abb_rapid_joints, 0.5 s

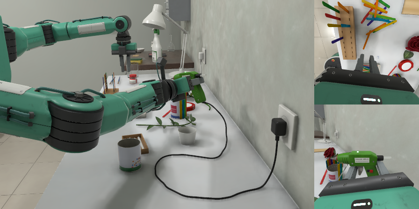R joints 76 4 -92 75 157 25 80, 735 241 181, 68 74 -3, 69 -62 37, 55. L joints 85 91 -79 99 89 -95 -89, 454 627 162, 0 3 -100, 99 -12 0, 17. Torso joints 524. Base. Camera 637 -801 438, -3 95 -30, 100 2 -4
T_ROB_R: MoveAbsJ [75.8,3.9,-91.8,74.9,156.7,25.0,80.4], vmax, fine, tool0;
T_ROB_R: g_MoveTo 55.3;
T_ROB_L: MoveAbsJ [84.6,91.1,-78.9,99.3,89.0,-95.5,-88.8], vmax, fine, tool0;
T_ROB_L: g_MoveTo 17.3;
Set_torso [523.8];
Set_base [0.0,0.0,0.0];

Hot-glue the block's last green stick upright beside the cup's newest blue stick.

T_ROB_R: MoveAbsJ [75.9,3.9,-91.9,74.9,156.9,25.0,80.3], vmax, fine, tool0;
T_ROB_L: MoveAbsJ [87.2,103.1,-82.1,96.5,88.5,-94.4,-97.8], vmax, fine, tool0;
Set_torso [522.9];
Set_base [0.1,-0.1,0.0];
